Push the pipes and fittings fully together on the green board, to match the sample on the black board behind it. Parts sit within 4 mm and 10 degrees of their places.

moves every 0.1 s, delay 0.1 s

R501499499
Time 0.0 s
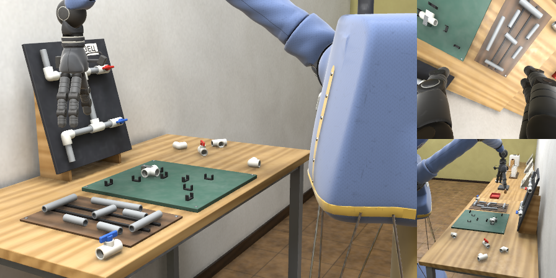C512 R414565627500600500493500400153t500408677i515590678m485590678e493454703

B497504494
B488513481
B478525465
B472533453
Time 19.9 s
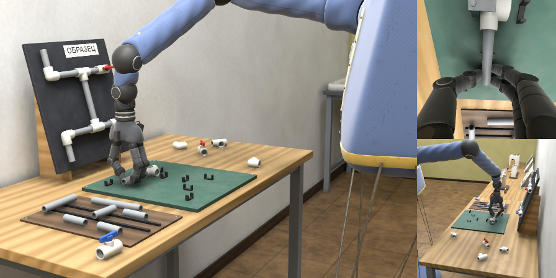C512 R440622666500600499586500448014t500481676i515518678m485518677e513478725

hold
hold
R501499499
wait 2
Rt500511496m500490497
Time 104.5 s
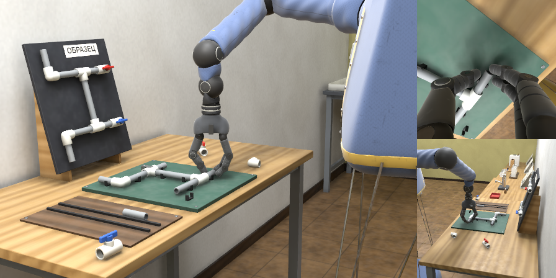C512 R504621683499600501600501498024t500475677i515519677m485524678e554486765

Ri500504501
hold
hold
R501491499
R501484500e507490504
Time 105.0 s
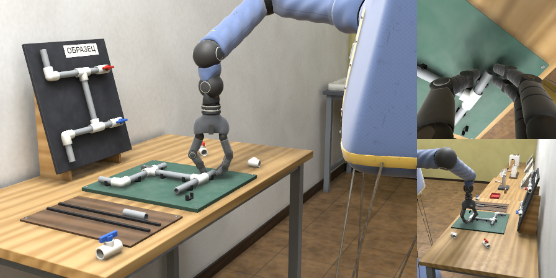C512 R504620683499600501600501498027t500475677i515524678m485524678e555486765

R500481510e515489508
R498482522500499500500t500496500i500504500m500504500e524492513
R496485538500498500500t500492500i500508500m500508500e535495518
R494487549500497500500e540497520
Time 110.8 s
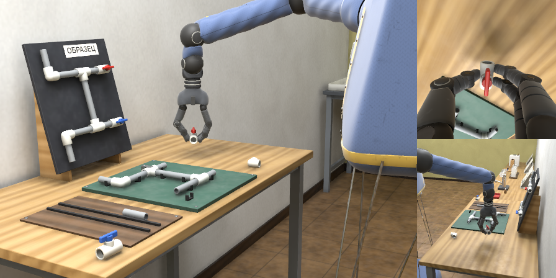C512 R485608748500600500600500494023t500477676i515522678m485522678e580485777

R478498449500525500500e463502485
R480502452499521500500e464505484
R481506456499517500500e466507484
R485509464500513501500e473509487
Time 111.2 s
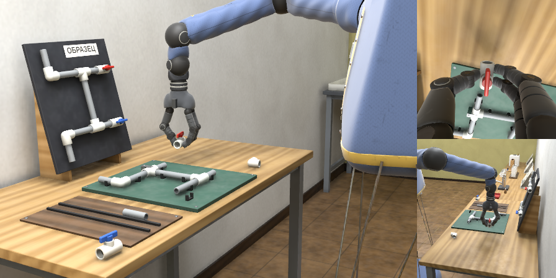C512 R475609727500600500592500460023t500477676i515522678m485522678e564486770

R489510473500509501500e480508490
R494511482
R497508491
R500505496
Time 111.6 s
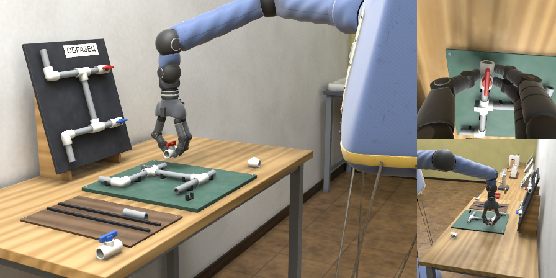C512 R470614717500600500587500450023t500477676i515522678m485522678e557489766

R501502498500501500500
hold
hold
hold
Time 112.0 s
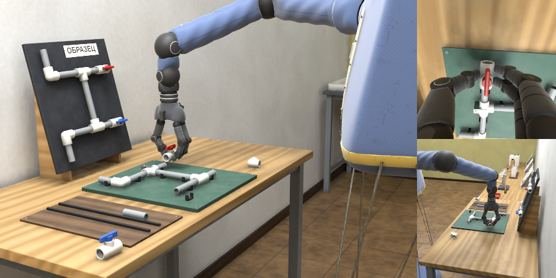C512 R469616716500600500586500450023t500477676i515522678m485522678e556489766

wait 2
R500499499
R499502499499500500500
R499503498
R499503498499500500500
R499503498
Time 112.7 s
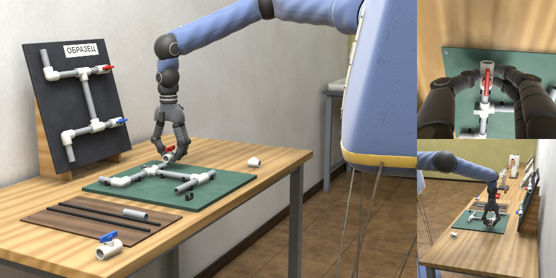C512 R469617716500600499586499450023t500477676i515522678m485522678e556491766

R500504498
R501504498
R501503498
R501503499
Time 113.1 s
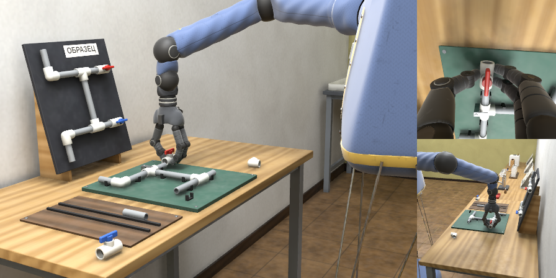C512 R468620716500600499586499450023t500477676i515522678m485522678e555492766

R500503499
R500502498
R500500496500500501500
R499498494
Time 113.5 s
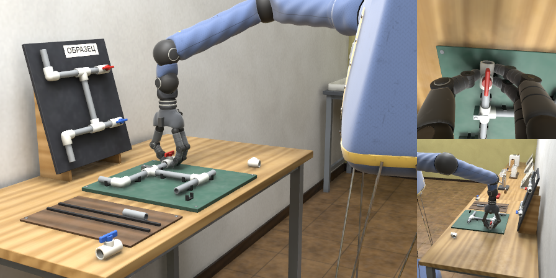C512 R468622716500600499586499450023t500477676i515522678m485522678e555493766

R498498494
R498498494
R498498494
R499498494
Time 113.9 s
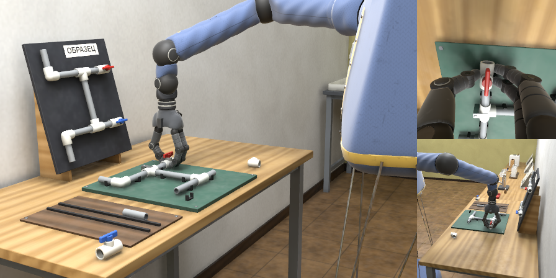C512 R467622714500600499586500450023t500477676i515522678m485522678e553493765

R499498494
R499498495
hold
hold
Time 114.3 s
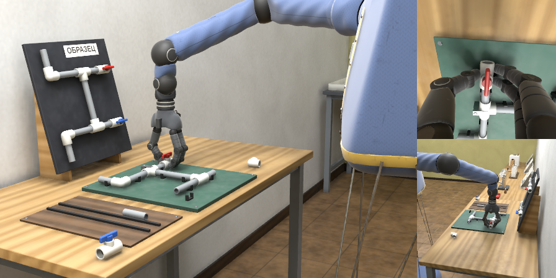C512 R466622712500600499586500450023t500477676i515522678m485522678e552493764

hold
hold
Rt500507498i500494498m500494498
Rt500501500i500499500m500499500
Rt500499500i500502500m500502500
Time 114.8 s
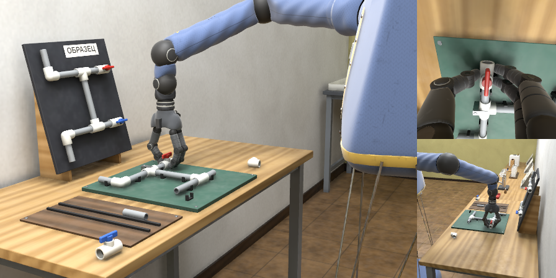C512 R466622712500600499586500450024t500476676i515523678m485523678e552493764

Rt500498500i500503500m500503500
Rt500497500i500504500m500504500
Rt500493500i500506500m500506500
hold
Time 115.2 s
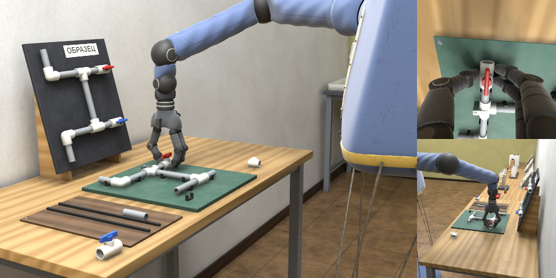C512 R466622712500600498586500450033t500472676i515527678m485527678e552493764

hold
hold
Rt500499500i500501500m500501500
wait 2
R501490498
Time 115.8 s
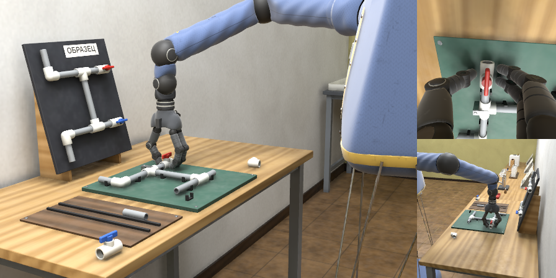C512 R466622712500600498586500450041t500468676i515531678m485531678e552493764

R501481499
R505472500500502500500e507486503
R511467501500506499500t500497500i500503500m500503500
R522463502500515499500
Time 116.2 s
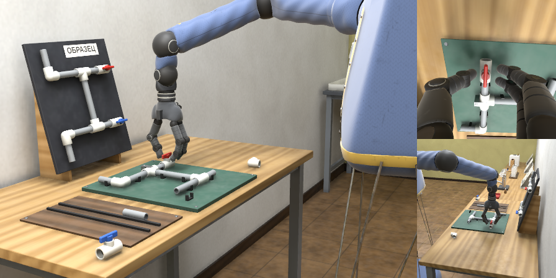C512 R468611712499600498584500446042t500467676i515531678m485531678e556487766

R533464505500525500500e533488517
R539471507500532500500e533481514
R541479507500535499500e534484514
R540485506500535499500e532489512
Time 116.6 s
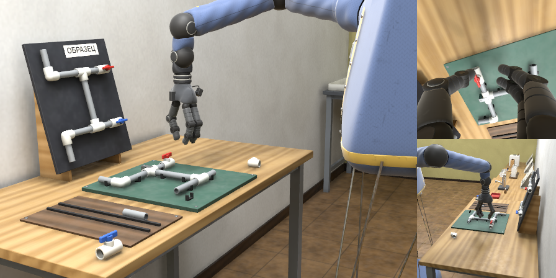C512 R484598715498600499552500415047t500465676i515534678m485534678e572480773

R540489506500536498500e531491511
R540492506500537498500e531497511
R539496506500536499500e534505513
R539498506500536499500
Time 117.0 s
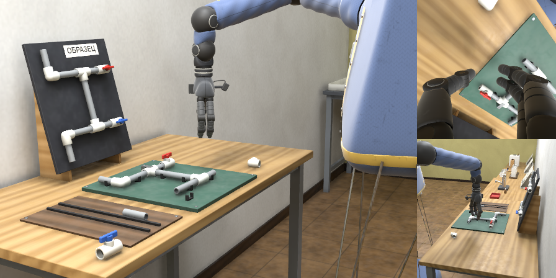C512 R502595718498600499500499400047t500465676i515534678m485534678e587478778

R539499505500536499500
R539502505500536499500
R539505506500536499500e535512509
R540509506500536499500
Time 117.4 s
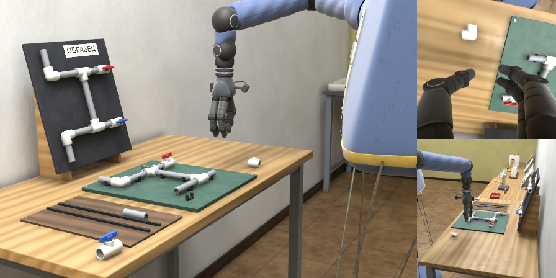C512 R519597720499600500446499416047t500465676i515534678m485534678e603484782

R540512505500534499500
R538518505500531499500
R533522505500527499500
R524523503500520499500
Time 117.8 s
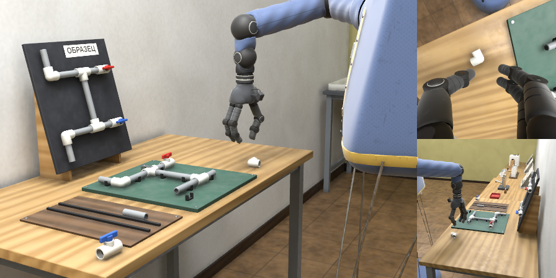C512 R535605723500600500413500450047t500465676i515534678m485534678e618492785

R516522502500514500500
R509518500500508500500
R504512499
R502506499
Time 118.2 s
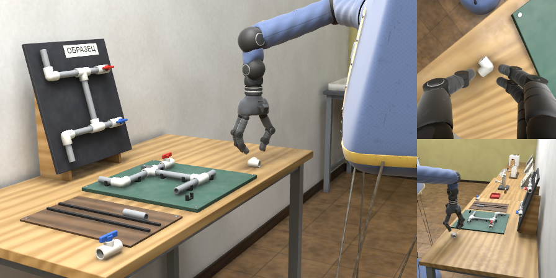C512 R540613724500600500407500463047t500465676i515534678m485534678e621496785

R501502498500500500500
hold
hold
hold
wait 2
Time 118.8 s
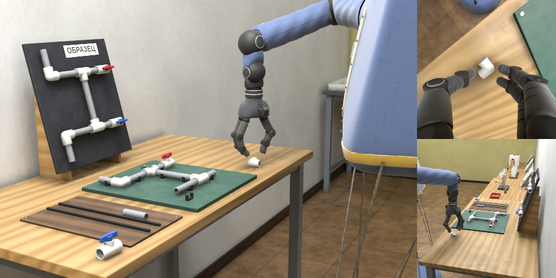C512 R540614724500600500407500463047t500465676i515534678m485534678e621496785

R501504499500501500500
R501510500500503500500
R500514500
R500515499501502500500
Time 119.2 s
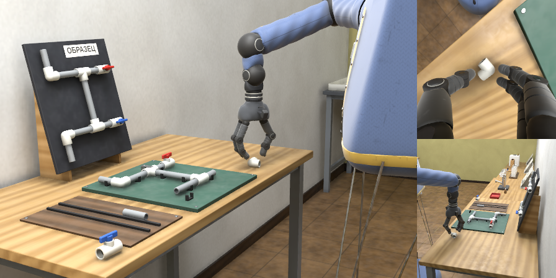C512 R540618724500600500406500465047t500465676i515534678m485534678e620497785

R501514498
R501511498500500501500
R501506499
R502502499t500504500i500496500m500496500
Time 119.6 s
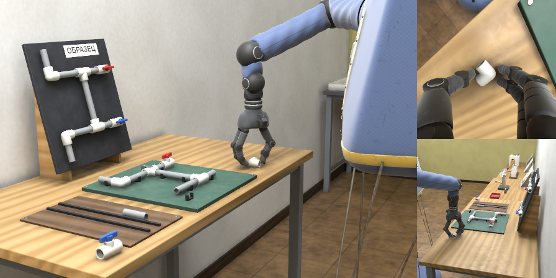C512 R540624724500600500406500466047t500465676i515534678m485534678e618499785

R501500499t500511500i500488500m500488500
Rt500511500i500488500m500488500
Rt500501500i500499500m500499500
Rt500506498i500496498m500496498
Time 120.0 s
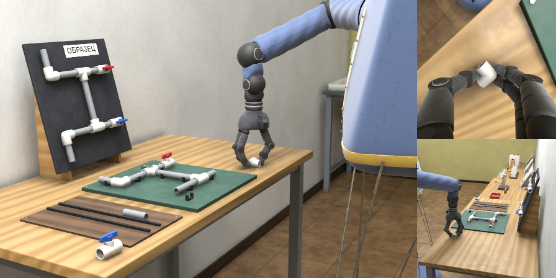C512 R540624724500600500406500466031t500472676i515526678m485526678e618499785

Rt500512496i500492497m500492497
Rt500515495i500488497m500488497
Ri500489497m500489497
Rt500514496i500488497m500488497
Rt500514495
hold
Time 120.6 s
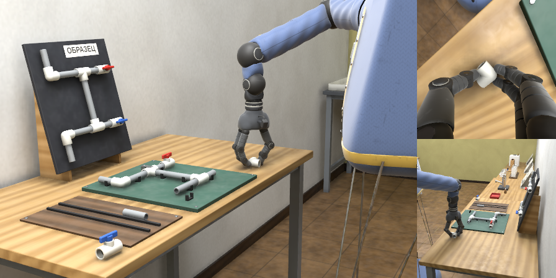C512 R540624724500600500406500466027t500475676i515524678m485524678e618499785

R500497499
R500491499
R500483497
R497477491e497491499
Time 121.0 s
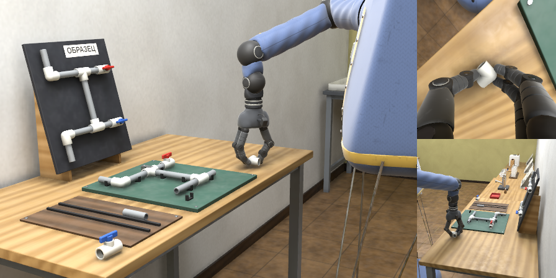C512 R540621724499600500406499466027t500475676i515524678m485524678e619499785

R491473483
R481473469
R473477458500501499500
R469483451e436481486
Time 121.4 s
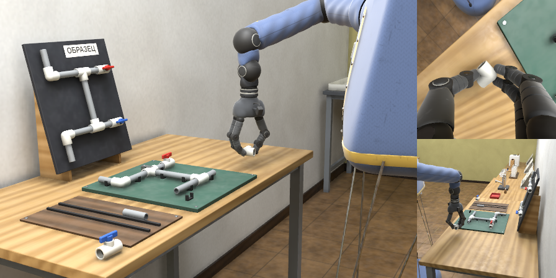C512 R532610712500600500406500467027t500475676i515524678m485524678e603492783

R469487450500501500500e434482480
R470489450500502500500e437486478
R469492450e440490476
R469494449499501500500e441493472
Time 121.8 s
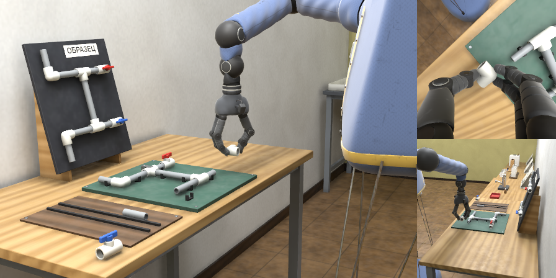C512 R517606690500600501405500469027t500475676i515524678m485524678e572484773

R469495449499502501500e444495468
R468497449500502501500e445497466
R468498449e448499465
R468500449499501500500e452501464
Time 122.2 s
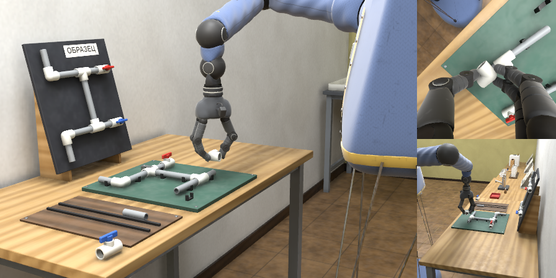C512 R502605668500600501404501471027t500475676i515524678m485524678e545481757

R469502450499502501500e456503463
R469504450e457505460
R470506450500501501500e460507461
R472507453e465509463
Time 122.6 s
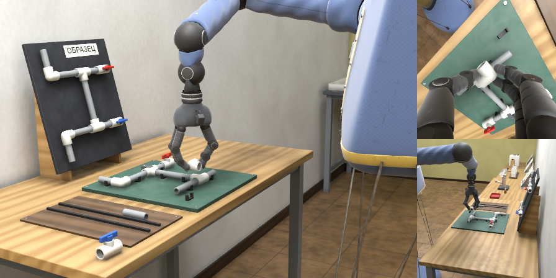C512 R487607646500600501404500473027t500475676i515524678m485524678e523482738

R475509459e471510466
R481512468499501501500e479511474
R486512477e485512480
R492510486e491513489
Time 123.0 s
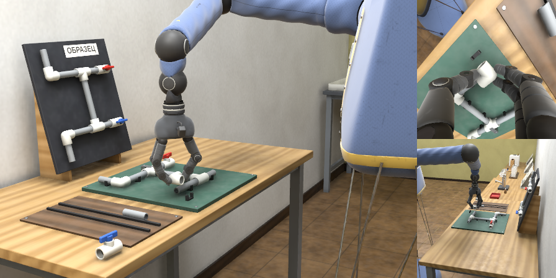C512 R477613632500600500403500474027t500475676i515524678m485524678e512486725

R497509492e496511496
R499506497
R500502499
R500500499
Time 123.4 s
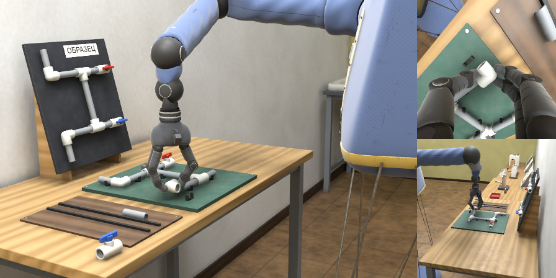C512 R476616630500600500403500474027t500475676i515524678m485524678e511489723

hold
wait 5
R501499499
hold
hold
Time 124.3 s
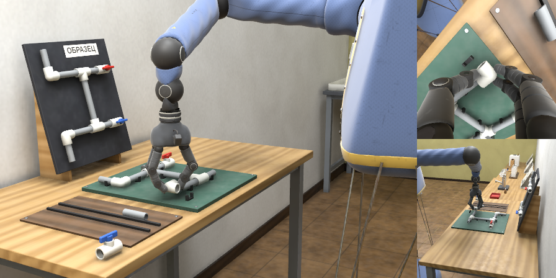C512 R476616630500600500403499474027t500475676i515524678m485524678e511489724

R501500499
R502502500501500501500
R502504500501500502500
R502504500500501502500
R502504500
